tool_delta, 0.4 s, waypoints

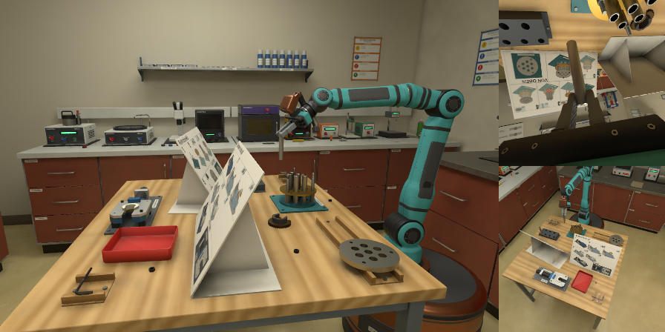R 129 153 1202, -74 58 -34, 42 1 -91, 18. Base. Camera 1262, 0 23 97, 100 0 0

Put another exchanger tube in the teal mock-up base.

R544593493482499488491 B500500500
